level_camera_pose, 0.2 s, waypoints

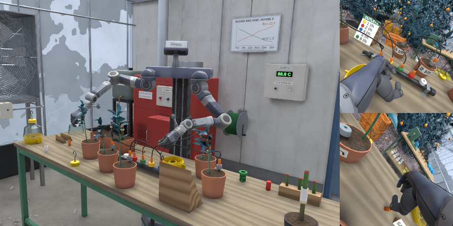R -649 464 1926, -19 98 5, -44 -4 -90, 13, tips 17 27 106, 17 67 108, 6 43 74, -10 40 66, -21 39 60. L -61 494 1643, -84 55 -2, -3 0 100, 13, tips 17 -27 107, 17 -67 108, 6 -43 74, -10 -40 66, -21 -39 59. Base. Camera 624, 0 18 98, 100 -3 0
R338616732481598505456496410013t500500500i500500500m500500500r500500500l500500500 L485624661416555498497500600013t500500500i500500500m500500500r500500500l500500500 B500500500

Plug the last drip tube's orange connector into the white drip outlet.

R338616733481598504456495410013 L485623662416555497497500600013t500501500l499500500 B477495445
